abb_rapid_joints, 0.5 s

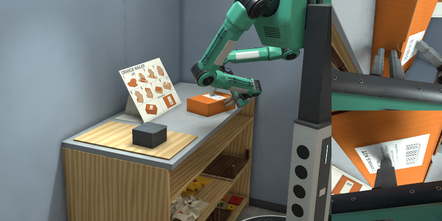R joints 38 21 -63 80 58 -68 -48, 562 -25 90, 0 38 -93, -100 -6 -2, 0. L joints 35 10 -103 88 -22 -87 18, 452 -36 56, 82 6 -57, 57 3 82, 11. Torso joints 928. Base. Camera -1118 1672 730, 74 -60 -30, -63 -78 0
T_ROB_R: MoveAbsJ [38.3,20.8,-63.5,79.9,58.3,-67.5,-47.8], vmax, fine, tool0;
T_ROB_R: g_MoveTo 0.0;
T_ROB_L: MoveAbsJ [34.5,10.3,-102.5,88.4,-21.6,-86.7,17.6], vmax, fine, tool0;
T_ROB_L: g_MoveTo 11.4;
Set_torso [928.4];
Set_base [0.0,0.0,0.0];

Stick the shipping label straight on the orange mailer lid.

T_ROB_R: MoveAbsJ [34.5,24.6,-65.5,88.3,56.0,-67.2,-42.6], vmax, fine, tool0;
T_ROB_R: g_MoveTo 0.3;
T_ROB_L: MoveAbsJ [34.8,10.4,-102.3,88.1,-21.3,-86.1,17.5], vmax, fine, tool0;
T_ROB_L: g_MoveTo 12.1;
Set_base [-0.2,-0.2,0.0];
